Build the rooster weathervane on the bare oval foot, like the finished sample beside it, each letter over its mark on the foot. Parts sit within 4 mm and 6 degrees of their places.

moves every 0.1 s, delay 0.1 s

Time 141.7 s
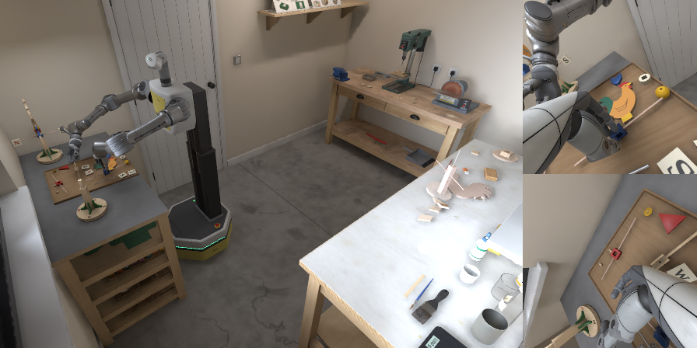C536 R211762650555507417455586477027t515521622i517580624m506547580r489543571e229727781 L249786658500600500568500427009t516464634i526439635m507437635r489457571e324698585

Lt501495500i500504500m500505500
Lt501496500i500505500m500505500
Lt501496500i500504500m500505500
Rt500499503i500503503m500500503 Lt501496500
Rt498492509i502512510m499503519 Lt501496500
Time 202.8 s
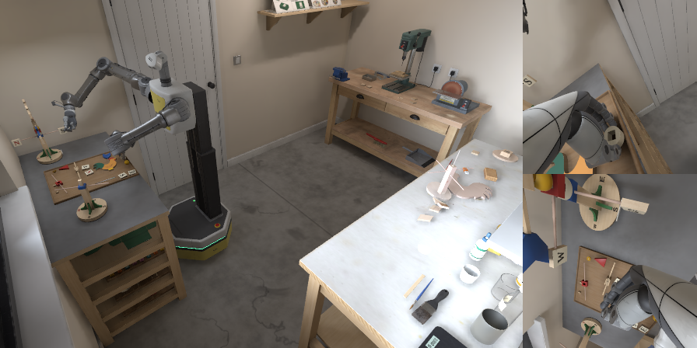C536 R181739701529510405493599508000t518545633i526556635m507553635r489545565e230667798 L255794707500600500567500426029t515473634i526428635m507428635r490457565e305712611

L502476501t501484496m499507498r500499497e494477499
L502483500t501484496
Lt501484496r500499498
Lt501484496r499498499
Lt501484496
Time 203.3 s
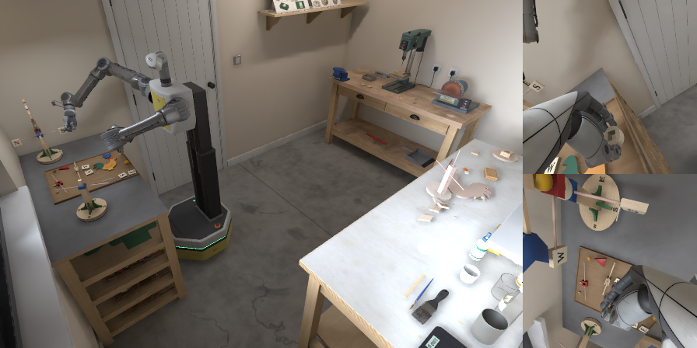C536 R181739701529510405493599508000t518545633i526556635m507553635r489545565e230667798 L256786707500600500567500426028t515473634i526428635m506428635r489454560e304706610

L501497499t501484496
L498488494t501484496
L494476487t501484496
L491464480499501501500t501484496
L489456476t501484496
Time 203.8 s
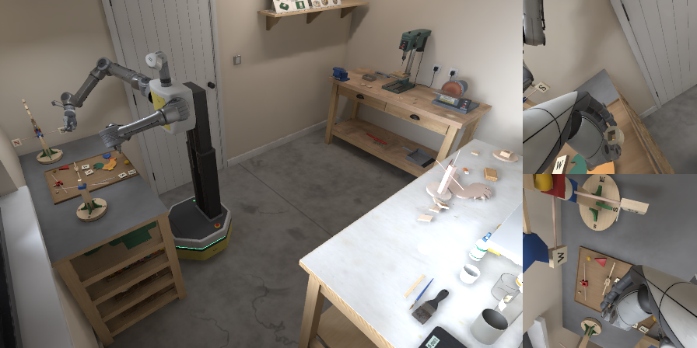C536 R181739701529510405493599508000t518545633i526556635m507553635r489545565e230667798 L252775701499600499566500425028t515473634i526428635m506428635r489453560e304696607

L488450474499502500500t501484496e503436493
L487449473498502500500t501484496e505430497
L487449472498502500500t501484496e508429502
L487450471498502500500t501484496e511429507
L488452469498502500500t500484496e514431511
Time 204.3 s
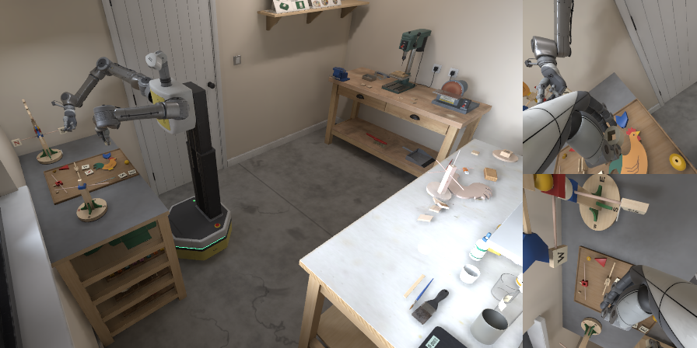C536 R181739701529510405493599508000t518545633i526556635m507553635r489545565e230667798 L245749686499600497563498423028t515473634i526428635m506428635r489453560e309662605

L488454465498502501500t500484496e517437512
L490458460498502501500t500484496e520457501
L492462456498502501500t500484496
L495467453498502500500t500484496
L496473448498502500500t500484496
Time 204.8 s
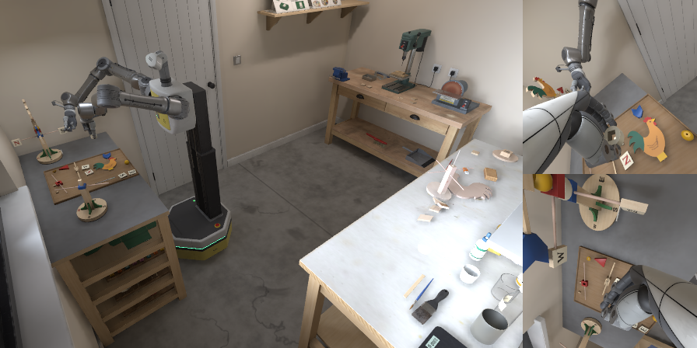C536 R181739701529510405493599508000t518545633i526556635m507553635r489545565e230667798 L239730666497600494561498421028t515473634i526428635m506428635r489453560e321644600

L498479446497502500500t500484496
L499484444497503500500t500484496e518515476
L501489443497503500500t500484496e516515479
L502493442498502500500t500484495e515517480
L503497442498502500500t500484495m500506498e514520481
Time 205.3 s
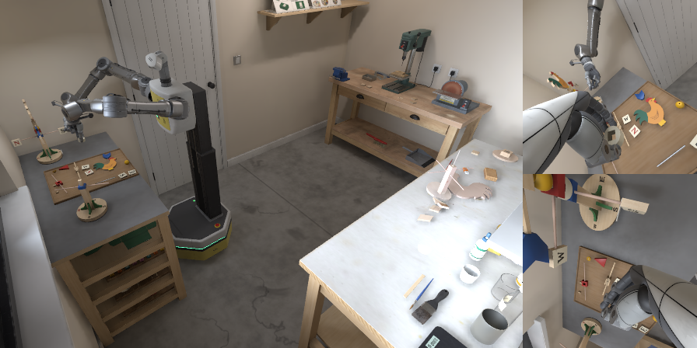C536 R181739701528510405493599508000t518545633i526556635m507553635r489545565e230667798 L238722637495599491557495418028t515473634i526428635m506428635r489453560e332651587

L504499441497503500500t500484496e512519484
L504500441t500484496e511517487
L505500442498502500500t500484496e509515489
L506500442498502500500t500484496e508514491
L508500443497502500500t500484496
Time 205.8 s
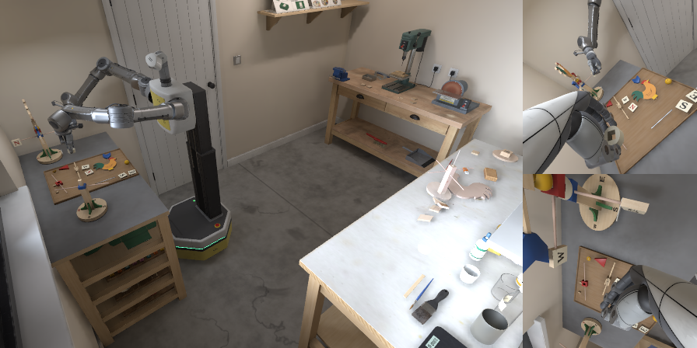C536 R181739701528510405493599508000t518545633i526556635m507553635r489545565e230667798 L240723603494599488553492416028t515473634i526428635m507428635r489453560e339659579

L511503443497502500500t500484496i498509497
L516504444498502501500t500484496
L525509451t500484496e516512489
L534513459498501500500t500484496e523508488
L539520474498502500500t500484496e528508487
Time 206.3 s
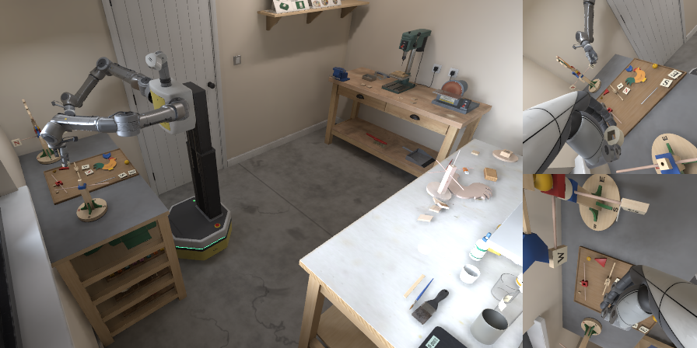C536 R181739701529510405493599508000t518545633i526556635m507553635r489545565e230667798 L251728577493599485550490414028t515473634i526428635m507428635r489453560e349665573

L539526486t500484496e530509488
L527528494t499484496
R501499500 L513526498t499484496
L504516500t499484496
Lt499484496
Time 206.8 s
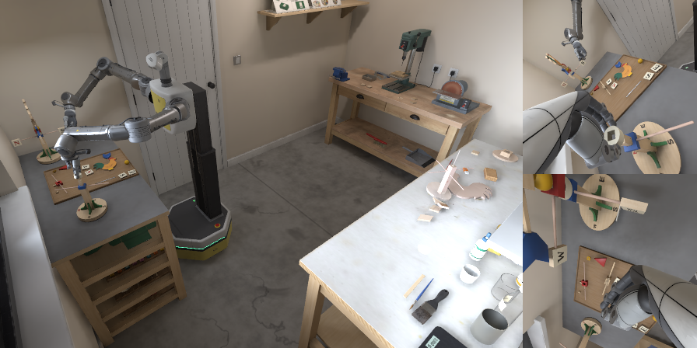C536 R181739701529510405493599508000t518545633i526556635m507553635r489545565e230667798 L260740574493599484550490414029t515473634i526428635m507428635r489453560e358670568

Lt499484496
Lt499484496
Lt499484496
Lt499484496
Lt499484496
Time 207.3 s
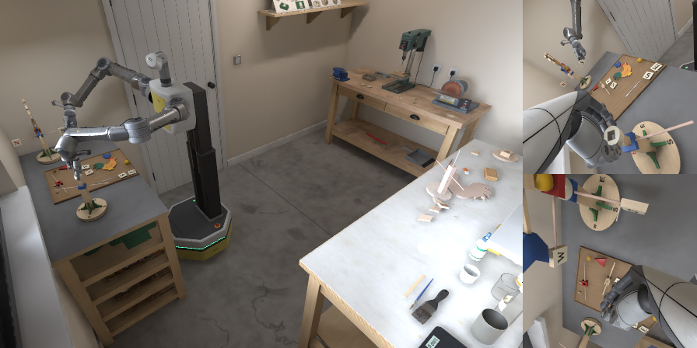C536 R181739701529510405493599508000t518545633i526556635m507553635r489545565e230667798 L260739575493599484550490414029t515473634i526428635m507428635r489453560e359670568

Lt499484496
L502499500t499484496
Lt499484496
Lt499484496
Lt499484496
L503501500500501501500t498484496
L504505500500501502500t498484496
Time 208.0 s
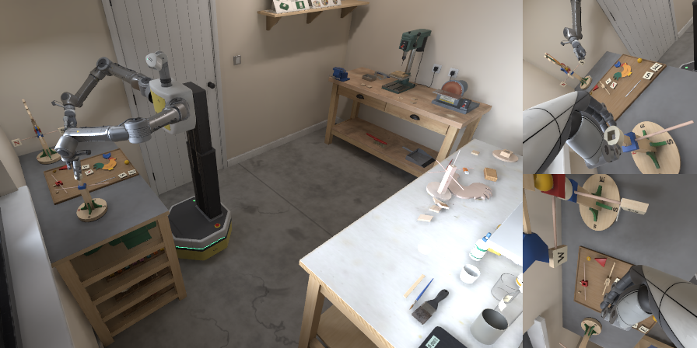C536 R181739701529510405493599508000t518545633i526556635m507553635r489545565e230667798 L260740575493599484549490414029t515473634i526428635m507428635r489453560e359670568

L504505500501501502500t498484496
L503502500t498484496
L502500500t498484496
L502502500t498484496
L501503500t498484496
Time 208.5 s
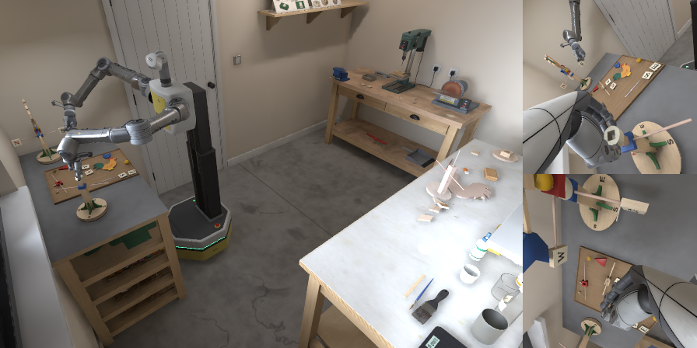C536 R181739701529510405493599508000t518545633i526556635m507553635r489545565e230667798 L261741574491598485549492413029t515473634i526428635m507428635r489453560e360671568

Lt498484496
L501500499t498484496
L501499498t498484496
L501500498t498484496
L501502499t498484496
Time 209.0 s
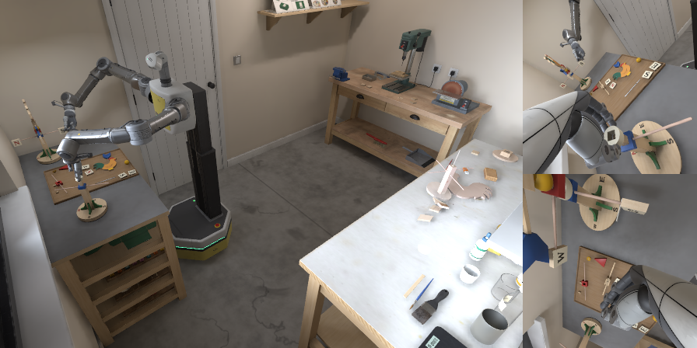C536 R181739701529510405493599508000t518545633i526556635m507553635r489545565e230667798 L260742574491599485549492413029t515473634i526428635m507428635r489453560e359672568

L501503500501500499500t498484496i499509498m501506498
L501502499503500498500t498484496
L501501498505500497500t498484496
L501501498506500496500t498484496
L501501499506500497500t498484496
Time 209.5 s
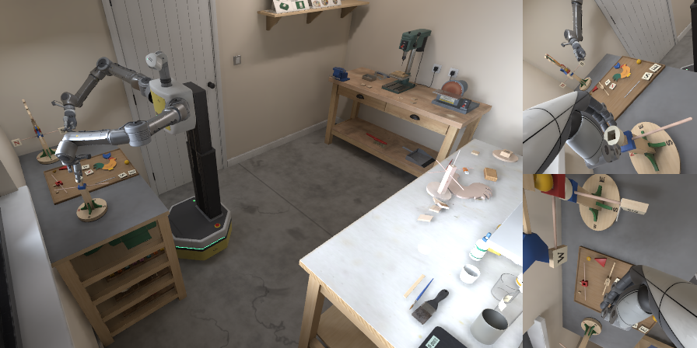C536 R181739701528510405493599508000t518545633i526556635m507553635r489545565e230667798 L260744574495600492548495412029t515473634i526428635m508428635r489453560e356675568

L501501500504500498500t498484496
L502501500503500498500t498484496
L502500500501500499500t498484496
Lt498484496
Lt498484496
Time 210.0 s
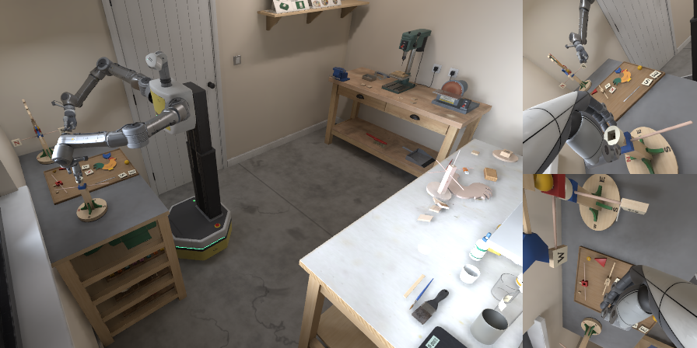C536 R181739701529510405493599508000t518545633i526556635m507553635r489545565e230667798 L260744574498600496548498412029t515473634i526428635m508428635r489453560e354676569

Lt498484496
L502501500t498484496
L501505500501500500500t498484496
L501508499502500499500t498484496e492505503
L501510499502499499500t498484496
L501509499502499499500t498484496
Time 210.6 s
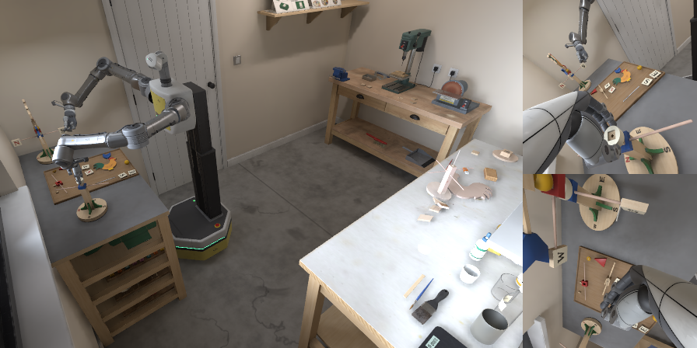C536 R181739701529510405493599508000t518545633i526556635m507553635r489545565e230667798 L260747573499600498548499412029t515473634i526428635m508428635r489453560e353677569

L502509500t498484496
L502506499t498484496
L502504499t498484496
L502502500501499500500t498484496
Lt498484496
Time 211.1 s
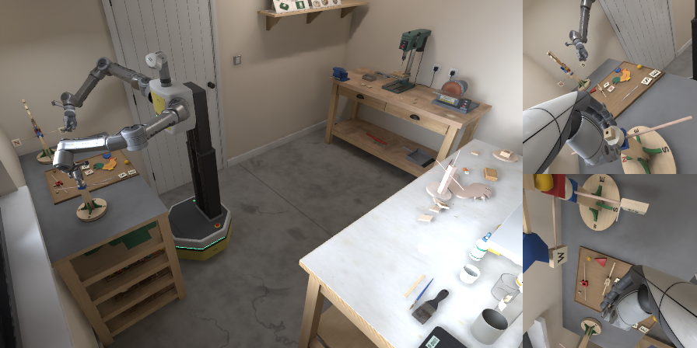C536 R181739701529510405493599508000t518545633i526556635m507553635r489545565e230667798 L260751573500600499549500413029t515473634i526428635m508428635r489453560e352680569

L501499500500500500500t498484496
Lt498484496
L502499500t498484496
Lt498485496
Lt499493498i499504499m500503499
Lt500501500i500499500m500500501
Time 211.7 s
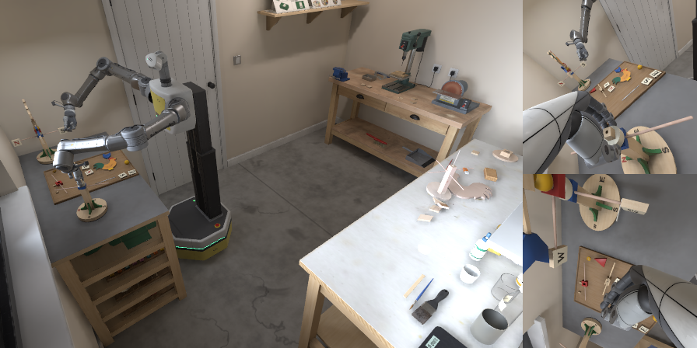C536 R181739701529510405493599508000t518545633i526556635m507553635r489545565e230667798 L260751573500600500549500413029t515473634i526428635m508428635r489453560e352680569

Lm500499500
Li500499500
Lt500501500i500499500m500499499
Li500498500m500498500
Lt499505500i500494500m500494500r500501501
